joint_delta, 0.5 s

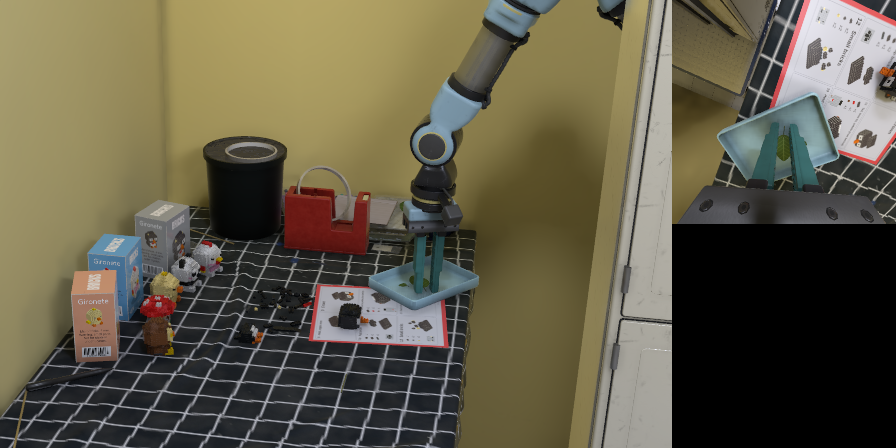R joints -5 35 -5 120 8 25 63, 613 -127 17, 1 0 -100, 94 34 1, 14. Torso joints 581. Camera 527 1479 801, 13 -91 -39, -99 -16 3

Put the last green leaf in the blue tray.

R500456468485494561523500
